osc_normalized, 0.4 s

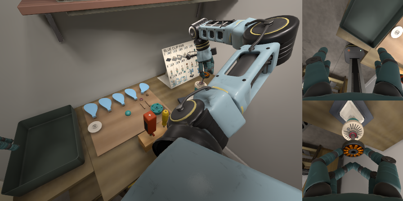R 80 -706 1057, -47 -1 -89, 0 -100 1, 45, tips 19 -29 130, 19 32 131, -19 5 124, -19 -5 124. L 509 46 1079, 0 0 -100, 0 -100 0, 112, tips 19 66 131, 19 -66 131, -19 -66 131, -19 66 131. Base. Head -62 45. Camera 91 -75 1401, 33 -62 -71, -88 -47 0

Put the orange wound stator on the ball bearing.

[0.003, 0.003, -0.063, 0.000, 0.000, 0.000, 0.47, 0.000, 0.000, 0.000, 0.000, 0.000, 0.000, 0.000, 0.000, 0.000, 0.000, 0.000, 0.000, 0.000, 0.000, 0.000, 0.000, 0.000, 0.000, -1.00, 0.000, 0.000, 0.000, 0.000, 0.000, 0.000, 0.000, 0.000, 0.000, 0.000, 0.000, 0.000, 0.000, 0.000, 0.000, 0.000, 0.000]
